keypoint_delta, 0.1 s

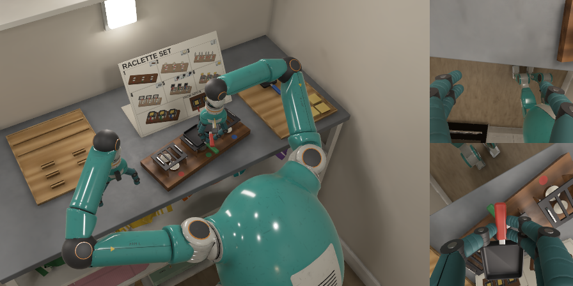R 40 1280 1111, -3 100 2, -99 -2 -12, 10, tips 0 -14 144, 12 13 146, -12 13 146. L -254 1263 862, 2 100 -1, 82 -1 57, 115, tips 0 67 145, 12 -66 146, -12 -65 146. Base. Camera 1431, 3 76 65, 100 -4 0

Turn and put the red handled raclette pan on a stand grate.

R476503480489500501509500497t500524488i500481491m500478490 L500500500504500503496500497t500500500i500500500m500500500 B500500500
